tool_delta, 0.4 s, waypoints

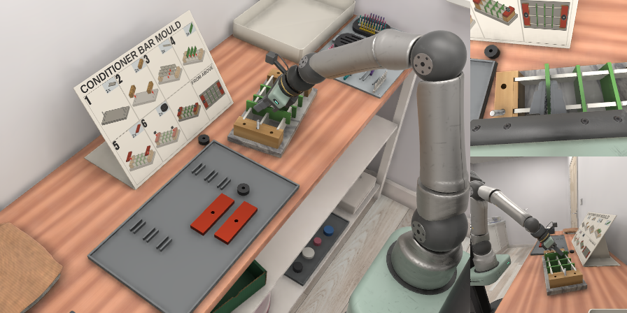R 66 987 1134, -57 78 27, 42 0 91, 5. Camera 1062, 0 72 69, 100 0 0

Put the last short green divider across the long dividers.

R494499507500500500495
